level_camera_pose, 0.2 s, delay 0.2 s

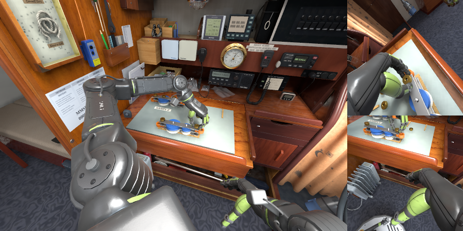R 155 463 165, -51 86 5, 29 12 95, 96, tips 15 -12 123, 21 106 124, 4 106 125, -13 107 122, -28 104 102. L 112 455 494, 0 100 0, -95 0 33, 18, tips 15 -31 124, 23 -63 125, 6 -64 125, -10 -42 56, -22 -41 51. Base. Head 59 38. Camera 527, 0 62 78, 100 0 0
R539616291449586505529512595096t500500500i500500500m500500500r500500500l500500500 L528614373500600500405500533018t500500500i500500500m500500500r500500500l500500500 B500500500 E500500

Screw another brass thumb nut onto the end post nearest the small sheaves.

L529614373501600500460500592002t500484495i499507498m500507497l501501500
